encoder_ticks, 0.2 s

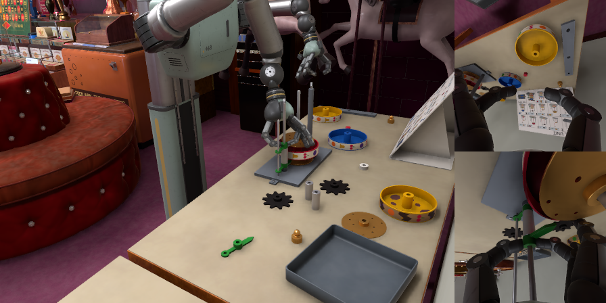R joints 116 -1 -135 121 -68 -10 160, 475 -142 898, 39 -36 -85, 71 70 3, 15, tips 0 -18 128, 23 78 145, 0 15 130, -23 78 145. L joints 96 115 -92 137 -64 6 -1, 361 413 982, 42 -28 -86, 44 90 -7, 41, tips 0 30 129, 23 -103 129, 0 -29 130, -23 -103 129. Torso joints 729. Base. Camera 942 -1076 1385, -54 73 -43, 82 57 -6
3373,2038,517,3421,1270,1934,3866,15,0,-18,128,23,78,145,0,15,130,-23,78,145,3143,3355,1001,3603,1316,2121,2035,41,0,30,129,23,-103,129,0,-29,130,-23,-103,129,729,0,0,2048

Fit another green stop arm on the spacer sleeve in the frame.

3370,2041,514,3419,1273,1932,3860,1,0,-4,120,23,79,145,0,-10,114,-23,78,145,3143,3353,1001,3602,1315,2120,2036,41,0,30,129,23,-103,129,0,-28,130,-23,-102,130,728,0,0,2048
